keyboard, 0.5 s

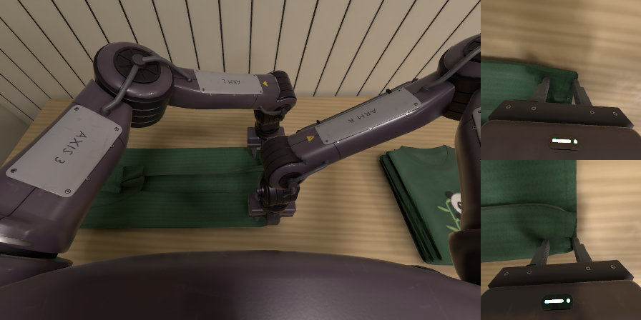R 76 585 170, 0 100 0, 100 0 1, 46. L 76 584 385, 0 100 0, 100 0 1, 45. Base. Head 0 58. Camera 602, 0 85 53, 100 0 0

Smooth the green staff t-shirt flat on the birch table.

R> d3 L> d4
